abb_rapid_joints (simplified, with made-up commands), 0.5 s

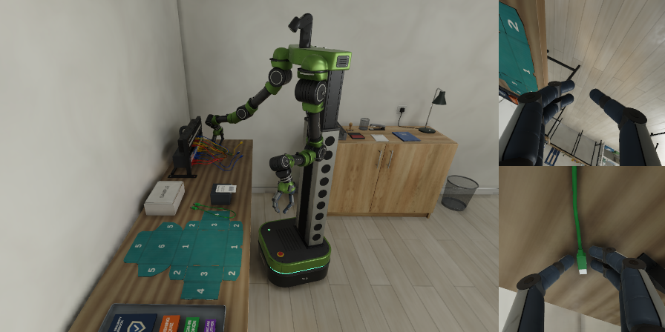R joints 45 39 38 -37 -88 -64, 449 -680 799, 6 -5 -100, 90 43 3, 22, tips 0 -20 145, 12 19 147, -12 20 147. L joints 33 -23 128 -28 -111 -35, 281 426 881, 33 34 -88, -94 6 -33, 22, tips 0 20 146, 12 -19 147, -12 -19 147. Torso joints 667. Base. Camera 691 1462 1706, -21 -86 -46, -97 24 -1
T_ROB_R: MoveAbsJ [44.9,39.0,37.6,-37.0,-88.1,-63.5], v10, fine, tool0;
T_ROB_R: g_MoveTo 22.4;
T_ROB_R: Set_thumb [0.0,-20.2,145.4];
T_ROB_R: Set_index [11.5,18.9,146.6];
T_ROB_R: Set_middle [-11.5,19.8,146.8];
T_ROB_L: MoveAbsJ [33.2,-22.9,128.0,-28.3,-110.6,-34.9], v10, fine, tool0;
T_ROB_L: g_MoveTo 22.2;
T_ROB_L: Set_thumb [0.0,20.4,145.7];
T_ROB_L: Set_index [11.5,-18.9,146.5];
T_ROB_L: Set_middle [-11.5,-18.9,146.5];
Set_torso [666.7];
Set_base [0.0,0.0,0.0];

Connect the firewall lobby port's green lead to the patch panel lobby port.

T_ROB_R: MoveAbsJ [45.0,39.1,37.2,-36.9,-87.6,-63.3], v10, fine, tool0;
T_ROB_R: g_MoveTo 9.3;
T_ROB_R: Set_thumb [0.0,-13.3,145.4];
T_ROB_R: Set_index [11.5,12.1,146.6];
T_ROB_R: Set_middle [-11.5,11.7,146.9];
T_ROB_L: g_MoveTo 21.8;
T_ROB_L: Set_thumb [0.0,20.0,145.8];
T_ROB_L: Set_index [11.5,-18.7,146.8];
T_ROB_L: Set_middle [-11.5,-18.7,146.8];
